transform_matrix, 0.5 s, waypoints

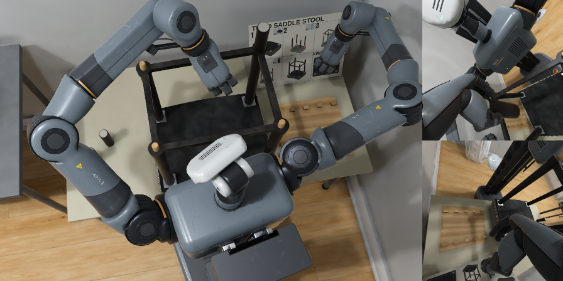R 416 -549 372, 27 -25 -93, -52 78 -36, 53, tips 17 12 123, 27 81 124, 6 81 124, -16 82 121. L 331 -80 695, 27 -34 -90, 96 17 22, 29, tips 18 -24 123, 25 -68 124, 6 -71 125, -14 -63 121. Base. Camera -111 105 1550, 32 -12 -94, -37 -93 0
right matrix: -0.812 -0.516 0.273 0.416 -0.578 0.778 -0.247 -0.549 -0.085 -0.358 -0.930 0.372; gripper: 0.053; thumb: 0.017 0.012 0.123; index: 0.027 0.081 0.124; middle: 0.006 0.081 0.124; ring: -0.016 0.082 0.121
left matrix: -0.078 0.960 0.268 0.331 0.927 0.169 -0.336 -0.080 -0.368 0.222 -0.903 0.695; gripper: 0.029; thumb: 0.018 -0.024 0.123; index: 0.025 -0.068 0.124; middle: 0.006 -0.071 0.125; ring: -0.014 -0.063 0.121
base: 0.000 0.000 0.000

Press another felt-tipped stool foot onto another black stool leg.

right matrix: -0.811 -0.517 0.273 0.416 -0.578 0.778 -0.246 -0.549 -0.085 -0.357 -0.930 0.372; index: 0.026 0.081 0.124
left matrix: 0.061 0.996 0.069 0.252 0.931 -0.032 -0.363 -0.199 -0.360 0.087 -0.929 0.665; gripper: 0.014; thumb: 0.020 -0.046 0.117; index: 0.024 -0.055 0.120; middle: 0.006 -0.062 0.122; ring: -0.014 -0.064 0.121
